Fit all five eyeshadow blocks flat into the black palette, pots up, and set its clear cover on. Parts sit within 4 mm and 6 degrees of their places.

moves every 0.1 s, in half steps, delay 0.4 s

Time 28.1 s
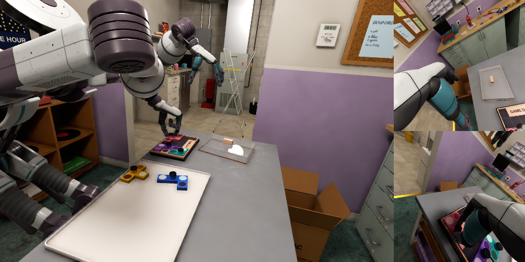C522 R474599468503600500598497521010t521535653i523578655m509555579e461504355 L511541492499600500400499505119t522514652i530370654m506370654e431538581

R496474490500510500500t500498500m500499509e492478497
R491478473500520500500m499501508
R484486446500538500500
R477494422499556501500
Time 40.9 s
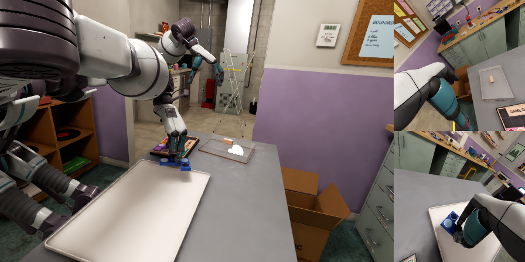C522 R485589398500600500544500410008t521536653i524575654m509554580e444504318 L511541492499600501400499504119t522514652i530370654m506370654e431538581

R510502619503444500500e527504557
R510500619504444499500e525506554
R510500616504444499500e522508551
R508502606504448499500e518506544
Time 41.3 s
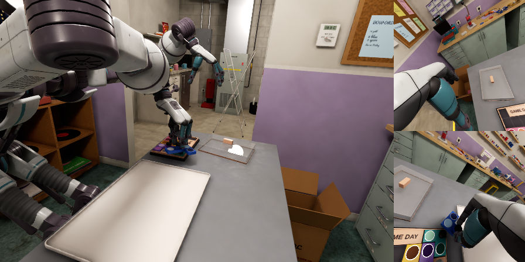C522 R487589422500600499576499435009t521536653i524575655m509556579e451501333 L511541492499600500400499504119t522514652i530370654m506370654e431538581

R507504591504456499500
R506504564504470499500
R504506538503482500500
R503502517503490500500
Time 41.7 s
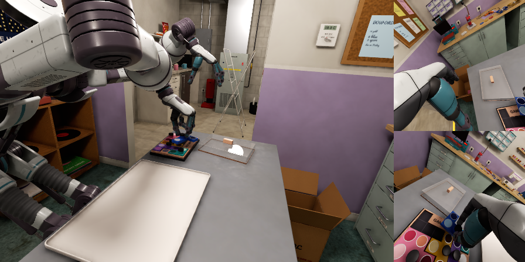C522 R489589448500600500596500471009t521536653i524575655m509556579e457502346 L511541492499600501400499505119t522514652i530370654m506370654e431538581

R501500504
hold
R500500500
hold
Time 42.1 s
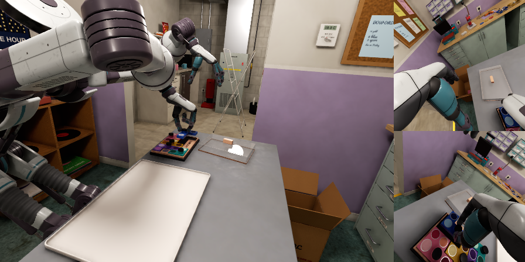C522 R490590463500600500600500494009t521536653i524575655m509556579e460503353 L511541492499600500400499505119t522514652i530370654m506370654e431538581

hold
hold
R500510500503502497500
R500518500504502496500
R500524500
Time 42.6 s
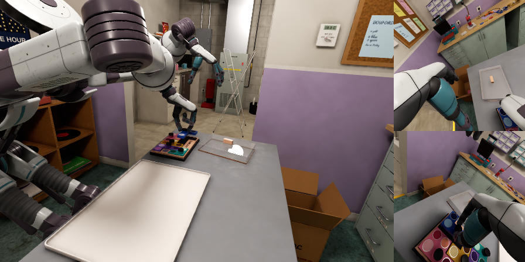C522 R491590463500600501600500496009t521536653i524575655m509556579e460504352 L511541492499600500400499505119t522514652i530370654m506370654e431538581

R501524499
R500520500
R500514500
R500512500
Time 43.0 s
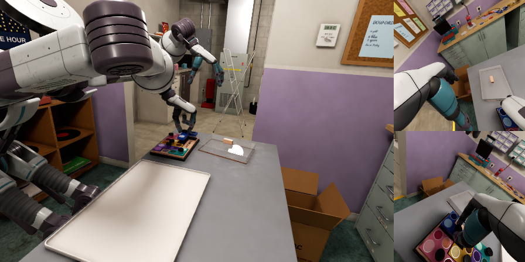C522 R491592463502600503600498495009t521536653i524575655m509556579e460505352 L511541492499600500400499505119t522514652i530370654m506370654e431538581

R500512500
R500510500
R500508500
hold
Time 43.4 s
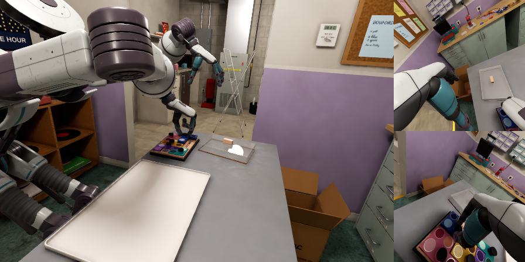C522 R491597463502600503600498495009t521536653i524575655m509556579e461508352 L511541492499600500400499505119t522514652i530370654m506370654e431538581

hold
hold
R500500500t501504499i501496499 Lt500497501i500503501m500503500
R500502500t500501500i500499500 L501502499t500494501i500507501m500507500
